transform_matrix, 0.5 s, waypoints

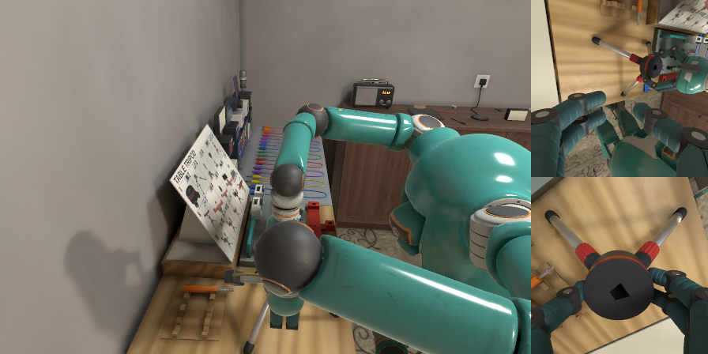R 454 100 154, 0 5 -100, -88 47 2, 56, tips 0 -39 145, 12 35 146, -12 34 146. L 446 327 306, -1 -57 -82, -1 -82 57, 28, tips 0 23 145, 12 -22 147, -12 -22 147. Base. Camera 453 751 747, 6 -88 -47, -100 -8 1
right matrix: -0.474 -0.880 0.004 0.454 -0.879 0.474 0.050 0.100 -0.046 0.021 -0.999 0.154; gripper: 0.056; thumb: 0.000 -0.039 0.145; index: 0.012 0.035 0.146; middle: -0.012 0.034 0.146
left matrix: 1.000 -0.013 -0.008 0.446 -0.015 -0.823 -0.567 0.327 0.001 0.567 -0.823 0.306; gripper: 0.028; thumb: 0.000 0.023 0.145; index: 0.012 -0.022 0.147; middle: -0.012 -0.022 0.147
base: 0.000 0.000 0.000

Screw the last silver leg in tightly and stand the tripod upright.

right matrix: -0.474 -0.880 0.001 0.454 -0.879 0.474 0.048 0.100 -0.042 0.022 -0.999 0.154; gripper: 0.063; thumb: 0.000 -0.043 0.145; index: 0.012 0.040 0.146; middle: -0.012 0.038 0.146
left matrix: 1.000 -0.012 -0.009 0.447 -0.015 -0.823 -0.568 0.327 0.000 0.568 -0.823 0.306
